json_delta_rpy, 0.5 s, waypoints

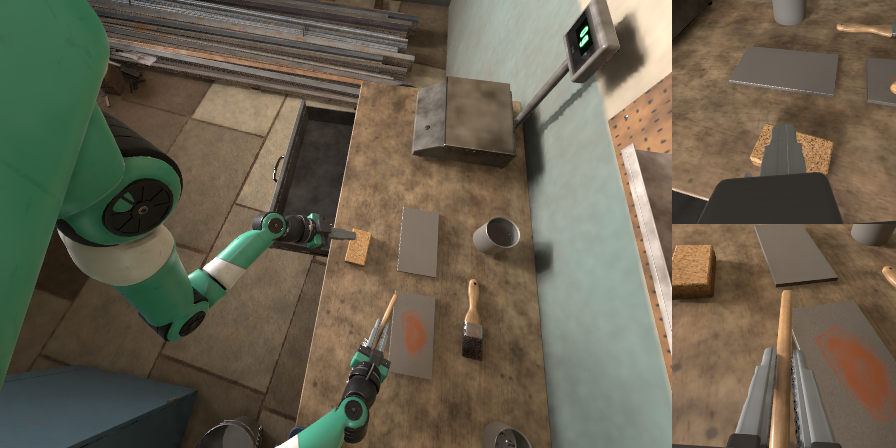R 330 53 960, 43 68 -59, 85 -53 0, 13. L 264 294 1024, 80 5 -60, 6 -100 0, 0. Base. Camera 204 56 1738, 3 36 -93, 100 -7 0

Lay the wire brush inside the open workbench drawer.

{"right": {"position": {"x": 12.4, "y": 6.2, "z": 30.9}, "rotation": {"roll": 0.3, "pitch": 0.1, "yaw": -8.8}, "grip": 0.00}, "left": {"position": {"x": 0.2, "y": 0.2, "z": 0.2}}, "base": {"forward": -0.1, "left": -0.1, "turn_left": 0.0}}
